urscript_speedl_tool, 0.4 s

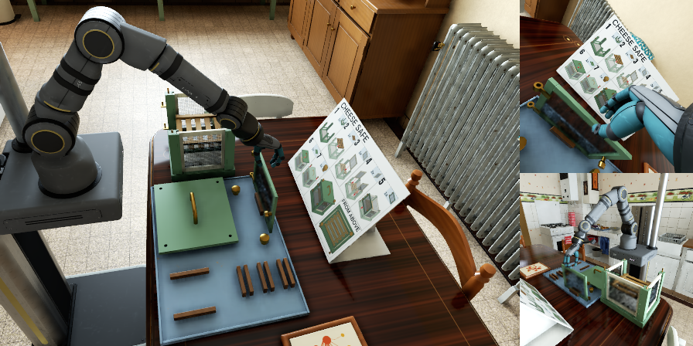R 76 700 782, 0 100 0, 97 0 26, 22, tips 13 22 105, 17 57 105, 3 57 105. Base. Camera 889, 6 69 72, 100 -8 0

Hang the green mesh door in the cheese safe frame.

speedl(in_tool([0.000, -0.002, 0.000, -0.01, 0.00, 0.02]), a=5)
rq_move(185)
set_thumb([0.000, 0.000, 0.000])
set_index([0.000, 0.000, 0.000])
set_middle([0.000, 0.000, 0.000])
set_base([0.000, 0.000, 0.000])
